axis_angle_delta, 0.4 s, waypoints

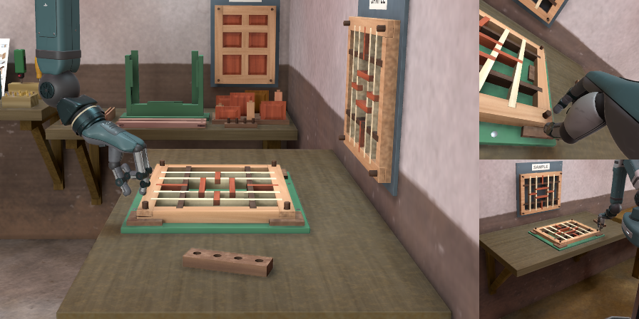R 200 -418 74, 9 -16 -98, 22 -96 17, 10, tips 15 29 124, 15 64 125, 6 43 74. Base. Camera -619 -1349 413, 75 62 -22, 64 -77 1

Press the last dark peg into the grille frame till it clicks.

position: -0.6 2.1 3.8; rotation: 0.95 0.31 0.00 6.9; gripper: 6.7; thumb: 0.0 -4.0 -0.1; index: 0.0 3.9 -0.1; middle: 0.0 0.0 0.0
base: 0.0 0.0 0.0
